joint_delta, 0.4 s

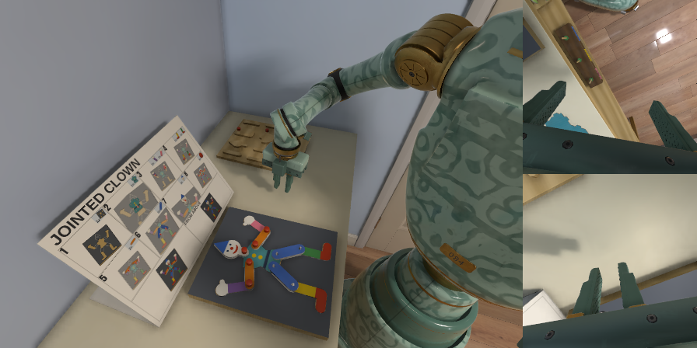R joints -23 53 14 132 93 -118 36, 268 -390 70, 1 1 -100, -49 87 0, 23. L joints 106 32 -111 115 -114 86 -124, 412 119 178, 0 0 -100, 0 100 0, 110. Torso joints 337. Base. Camera 596 7 603, -39 -61 -69, -85 53 1

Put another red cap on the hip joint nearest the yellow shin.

R286366748518484529464500 L501500500500500501501500 B500500500
